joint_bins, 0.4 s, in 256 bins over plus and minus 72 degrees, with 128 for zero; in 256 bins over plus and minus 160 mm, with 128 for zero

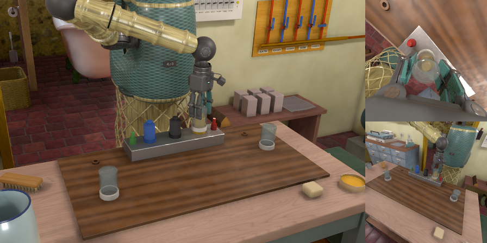R joints 118 30 65 116 -72 -71 -138, 619 -11 142, 1 0 -100, 60 -80 1, 53. Torso joints 624. Camera 1878 -522 731, -85 30 -42, 32 95 3

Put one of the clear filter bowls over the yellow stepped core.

128 128 128 128 128 128 128 98 128
